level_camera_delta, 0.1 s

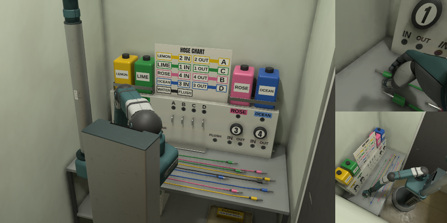R -334 1057 1665, -49 87 13, 25 0 97, 19, tips 16 23 124, 15 71 125, 6 44 74. Base. Camera 1072, 0 45 89, 100 -1 0

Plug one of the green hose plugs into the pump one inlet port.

R501505500500500500495t500503500i500496500m499500500 B500500500
